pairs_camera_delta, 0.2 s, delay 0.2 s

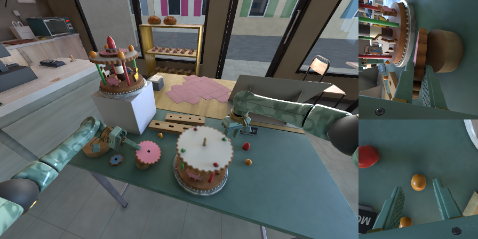R 257 84 644, 0 75 66, -97 17 -19, 43. L -185 129 567, 88 47 10, -40 61 68, 13. Base. Head 0 41. Camera 537, 0 -75 -66

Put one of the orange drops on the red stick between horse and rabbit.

R: position x=+0 y=+5 z=+7 | L: position x=+0 y=-7 z=-9 rotation rx=+0.1 ry=+0.0 rz=+0.0 grip=-1 | base forward=+0 left=+0 turn_left=+0.0
